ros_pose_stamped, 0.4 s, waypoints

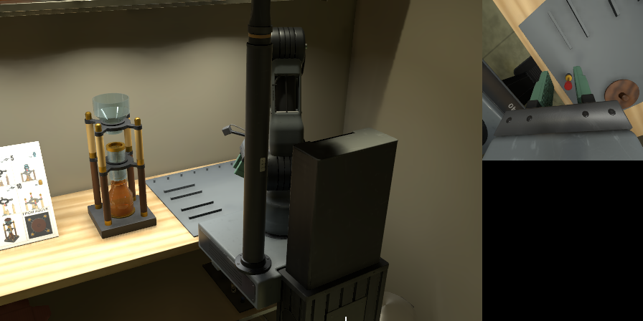R 356 -46 169, 21 42 -88, 90 -43 1, 36. Base. Camera -929 735 880, 78 -47 -41, -51 -86 2
pose: {position: {x: 0.3565, y: -0.0462, z: 0.1692}, orientation: {x: -0.820, y: -0.519, z: -0.207, w: 0.128}}
gripper: {position: 0.0358}
base: {forward: 0.0000, left: 0.0000, turn_left: 0.000}

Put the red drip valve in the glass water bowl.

pose: {position: {x: 0.3500, y: -0.0699, z: 0.1425}, orientation: {x: -0.813, y: -0.529, z: -0.206, w: 0.130}}
base: {forward: -0.0001, left: 0.0000, turn_left: 0.000}
